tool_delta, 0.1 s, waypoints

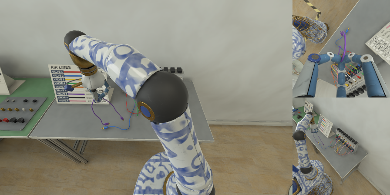R -213 414 372, -1 100 0, -16 0 99, 0, tips 0 -9 133, 5 5 133, -6 4 134. Base. Head 0 48. Camera 1594, 0 74 67, 100 0 0

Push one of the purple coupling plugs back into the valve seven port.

R473513465500499500500t500507495i492493493m510493491 B500500500 E497500
